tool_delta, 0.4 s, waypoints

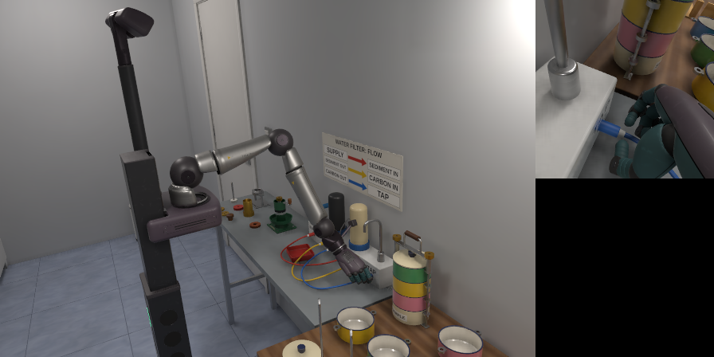R 274 851 1298, 34 93 16, 42 1 -91, 10, tips 18 29 106, 18 65 107, 6 44 73, -10 40 65, -22 39 56. Base. Camera 1701, -3 32 95, 100 9 0

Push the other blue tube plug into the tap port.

R486501414500500500501t500499500i500501501m500500501r500500502l501500502 B499500499
